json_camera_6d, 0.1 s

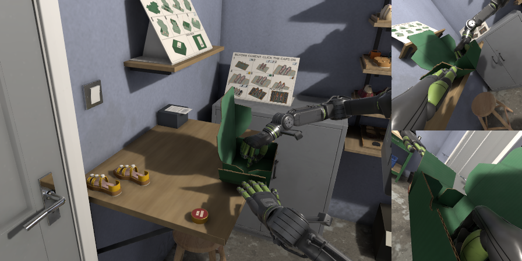R 199 129 1148, -36 92 14, -75 -19 -63, 0, tips 21 44 80, 17 50 125, 6 44 74, -10 41 66, -22 39 60. L 185 246 872, -8 63 77, 13 78 -62, 29, tips 55 -104 74, 26 -143 98, 4 -153 103, -17 -145 97, -40 -123 85. Base. Camera 1515, 1 -91 -41
{"right": {"position": [0.199, 0.129, 1.148], "rotation": [0.554, 0.334, -0.762, -0.751, -0.193, -0.631], "gripper": 0.000, "thumb": [0.021, 0.044, 0.080], "index": [0.017, 0.050, 0.125], "middle": [0.006, 0.044, 0.074], "ring": [-0.010, 0.041, 0.066], "little": [-0.022, 0.039, 0.060]}, "left": {"position": [0.185, 0.246, 0.872], "rotation": [0.989, -0.048, 0.142, 0.126, 0.775, -0.619], "gripper": 0.029, "thumb": [0.055, -0.104, 0.074], "index": [0.026, -0.143, 0.098], "middle": [0.004, -0.153, 0.103], "ring": [-0.017, -0.145, 0.097], "little": [-0.040, -0.123, 0.085]}, "base": [0.000, 0.000, 0.000]}

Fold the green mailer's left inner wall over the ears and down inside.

{"right": {"position": [0.200, 0.149, 1.158], "rotation": [0.553, 0.332, -0.764, -0.765, -0.161, -0.623], "gripper": 0.000, "thumb": [0.022, 0.045, 0.081], "index": [0.015, 0.057, 0.126], "middle": [0.006, 0.044, 0.074], "ring": [-0.010, 0.040, 0.067], "little": [-0.023, 0.039, 0.060]}, "left": {"position": [0.173, 0.223, 0.882], "rotation": [1.000, 0.004, 0.012, 0.004, 0.780, -0.626], "gripper": 0.030, "thumb": [0.055, -0.104, 0.074], "index": [0.027, -0.143, 0.096], "middle": [0.005, -0.153, 0.103], "ring": [-0.017, -0.145, 0.098], "little": [-0.040, -0.122, 0.086]}, "base": [0.000, 0.000, 0.000]}
